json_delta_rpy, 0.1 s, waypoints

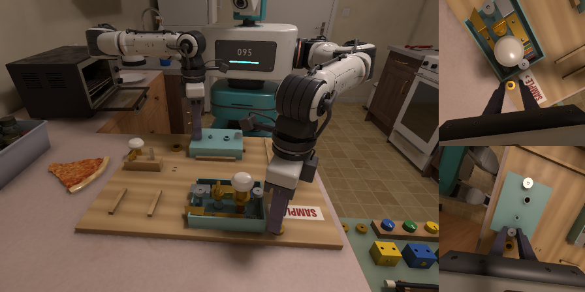R 355 -111 975, 0 1 -100, 94 34 0, 28. L 625 143 950, 0 0 -100, -97 24 0, 39. Base. Camera 968 95 1331, -83 -18 -53, -22 98 0

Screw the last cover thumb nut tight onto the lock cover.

{"right": {"position": {"x": -0.1, "y": -0.7, "z": 0.1}, "rotation": {"roll": 0.0, "pitch": 0.0, "yaw": 27.5}}, "left": {"position": {"x": -0.3, "y": 0.3, "z": -0.2}, "rotation": {"roll": 0.0, "pitch": 0.0, "yaw": -0.3}}}
